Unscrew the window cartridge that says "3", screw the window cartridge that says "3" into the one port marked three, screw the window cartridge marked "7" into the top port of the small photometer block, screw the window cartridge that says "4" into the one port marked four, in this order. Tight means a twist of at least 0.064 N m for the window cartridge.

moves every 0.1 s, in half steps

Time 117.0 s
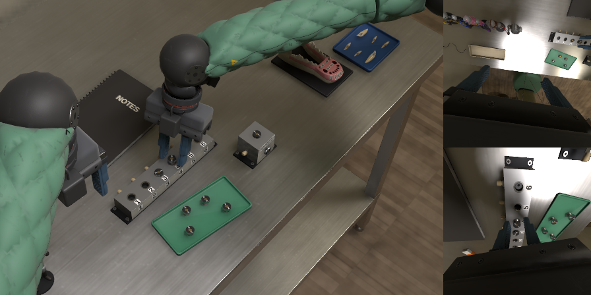C554 R487781447489597478590500457028e613718499 L455716376500600500572500569110e449694255

R501496499514484492500e464482482
R503496500517476492500
R501496499520464495500
R503498500520452498500
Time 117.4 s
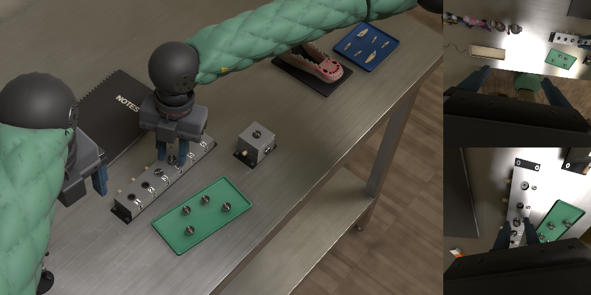C554 R487781446497599489597500475028e607713496 L455717376500600500572500569110e449695255

R503496500518434499500
R503496500514424500494e475500488
R503498500508418500500
R503496500503416500500
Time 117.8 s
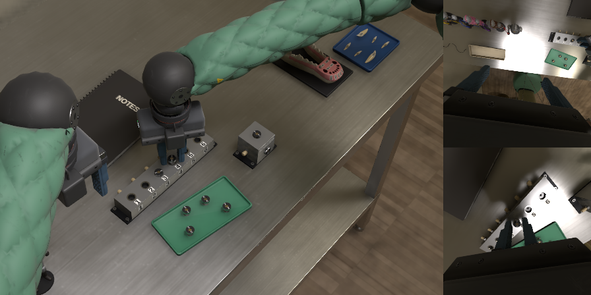C554 R487781446500600500595500530022e604712494 L455716376500600500573500569110e449695255

R503498500500416500500
R503498500500416500500e492518500
R503498500500418500500
R503496500500416500500
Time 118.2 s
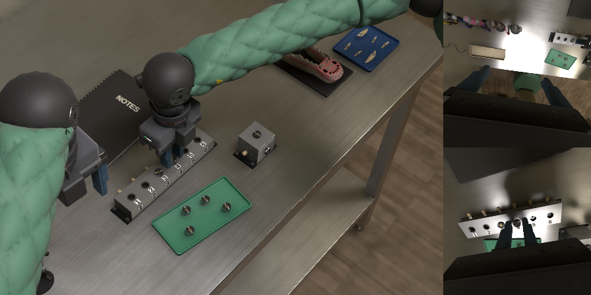C554 R487781446500600500558500581022e604715495 L455716376500600500572500569110e449694255

R503498500499414501500
R503496500499422501478e494518500
R503498500501454501500
R503498500501484501500
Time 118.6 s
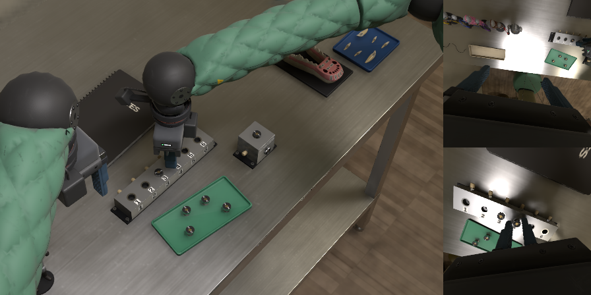C554 R487781446500600500509500600015e604717495 L455717376500600500572500569110e449695255

R503496500500498500500
hold
hold
R503496500500546500500
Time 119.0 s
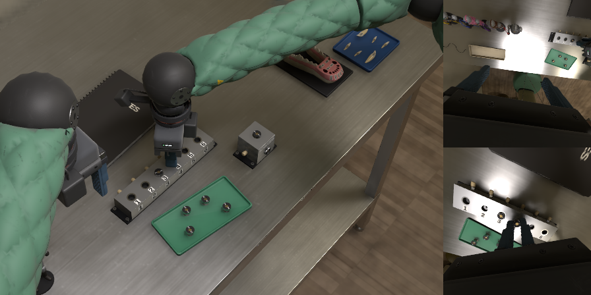C554 R487781446500600500507500600015e604717495 L455716376500600500572500569110e449694255

R503498500500590500500e489494494
R503498500500604500500
R503498500500608500500
R503498500500608500500e490490493
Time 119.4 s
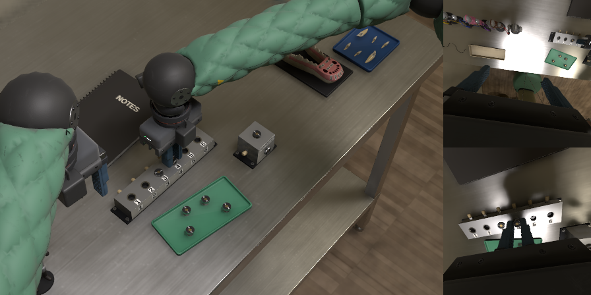C554 R487781446500600500574500568015e604714495 L455716376500600500572500569110e449694255

R503498500500606500500
R503498500500606500500
R503498500500604500500e490486493
R503498500500608500500
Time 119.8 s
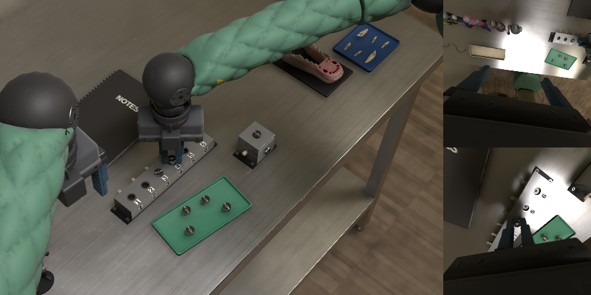C554 R487781446500600500600500493015e604710494 L455716376500600500572500569110e449694255

R503498500500608500500
R503498500500606500500
R504498499500606500500e489486491
R504498499500608500500
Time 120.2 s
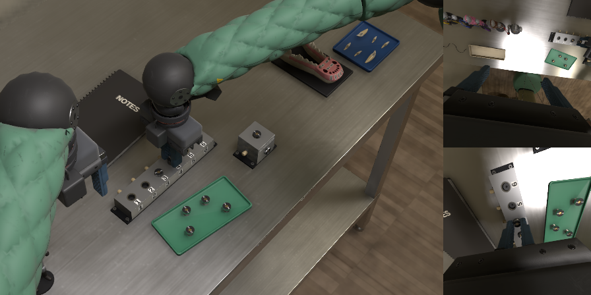C554 R487781446500600500564500423015e604706493 L455717376500600500572500569110e449694255

R504498499500608500500
R504498499500606497500e486484488
R504498499500608497500
R504498499500608500500
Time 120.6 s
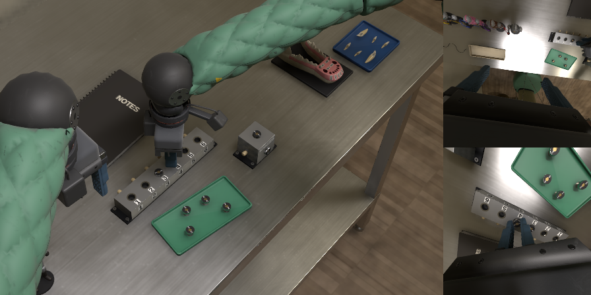C554 R487781446500600500486500401015e603700491 L455717376500600500572500569110e449694255

R504498499500606500500e488480487
R504498499500606500500
R504498499500608500500
R504498499499608499500
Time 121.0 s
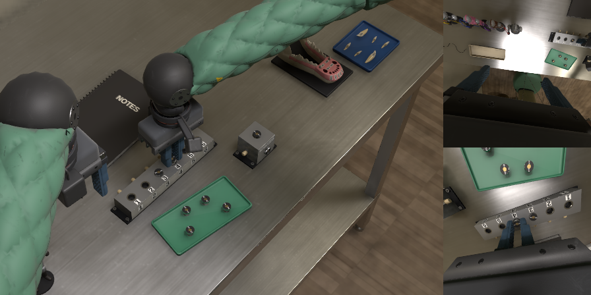C554 R487781446499600500418499442015e603694489 L455716376500600500572500569110e449695255

R504498499499606499500e484476482
R504498499500606500500
R504498499501606499500
R504498499500608497500
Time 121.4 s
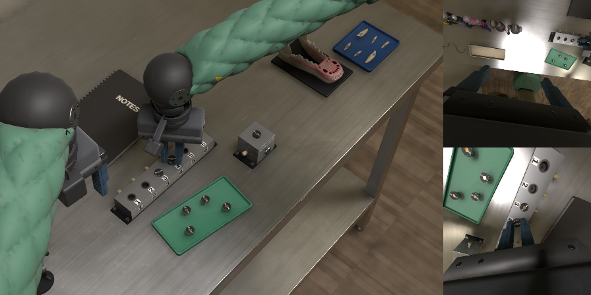C554 R487781446499600500400499509015e602687485 L455716376500600500572500569110e449694255

R504498499499600499510
R504496499500560500507e484488485
hold
hold
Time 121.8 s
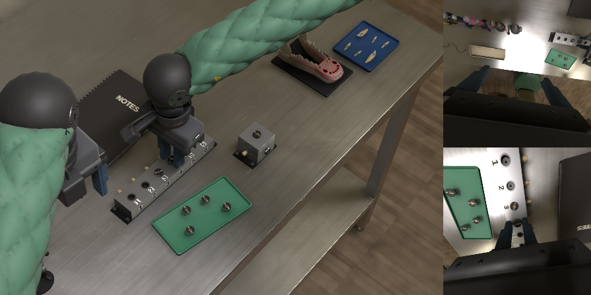C554 R487781446500600500422500563022e601682482 L455716376500600500572500569110e449694255

R503498500500492500500
R503498500500454500500
R503496500500412500500
R503496500500396500500
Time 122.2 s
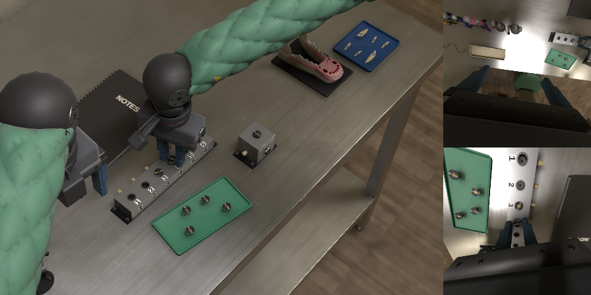C554 R487781446500600500405500533022e602686485 L455716376500600500572500569110e449694255

R501498499500392500500e492544515
R501498499500390500500
R503498500500392500500
R503498500499390501500e494540511
